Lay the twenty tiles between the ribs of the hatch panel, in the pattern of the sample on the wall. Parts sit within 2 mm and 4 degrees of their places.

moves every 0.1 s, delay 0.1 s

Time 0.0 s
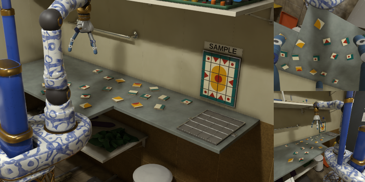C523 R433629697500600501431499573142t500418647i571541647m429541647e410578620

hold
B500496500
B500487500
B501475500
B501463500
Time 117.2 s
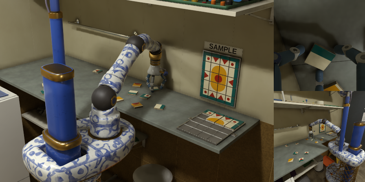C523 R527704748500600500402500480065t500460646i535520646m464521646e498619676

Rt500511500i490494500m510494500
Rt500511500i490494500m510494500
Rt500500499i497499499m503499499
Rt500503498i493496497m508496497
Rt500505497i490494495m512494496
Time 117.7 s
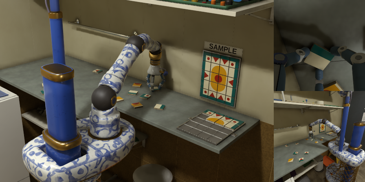C523 R527704748500600500402500480053t500468647i530517647m467518647e498619676

Ri490494496
Ri490495497m511495498
hold
hold
R501496499
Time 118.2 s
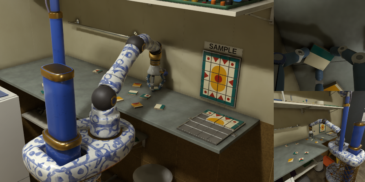C523 R527704748500600500402500480052t500469646i529516646m468518646e498619676

R501490498499501500500
R503482495500504500500
R505479490500508499500
R510479483500513499500
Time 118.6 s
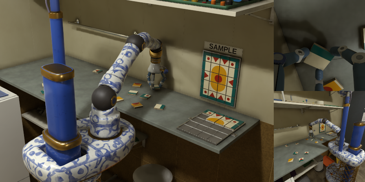C523 R528698746500600500401500485052t500469646i529516646m468518646e497616674

R515483476500519499500
R521489468500525499500
R525495462500530498500i490497497
R525498460500531498500e496480482
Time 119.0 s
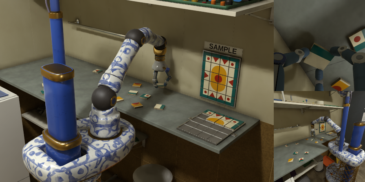C523 R536694734502600500402502519052t500469646i529516646m468518646e497607666

R526499459501532498500
R526499459501532498500
R526499459501532498500
R526499459501532498500
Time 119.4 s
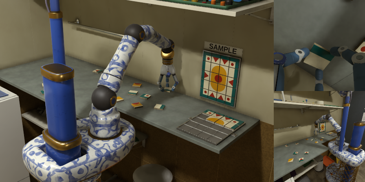C523 R547694717505600501421503561052t500469646i529516646m468518647e497600659

R525499459501532498500
R526500459501532498500
R526500459502532498500
R525499459502532498500
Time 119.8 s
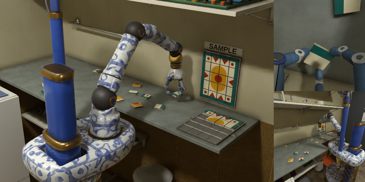C523 R558694700508600501457503590052t500469646i529517646m468518647e497596653

R525499459502532498500
R525499459503532498500
R526500459503532498500
R525500459503531498500
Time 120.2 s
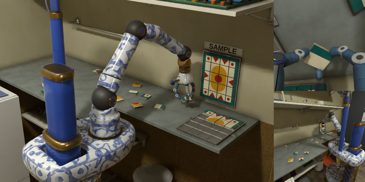C523 R569694683510599501502499600052t500469646i529517646m468518647e499594648

R526500460503531498500e505501495
R525500459503532498500
R525500460503531498500
R522501465503527498500
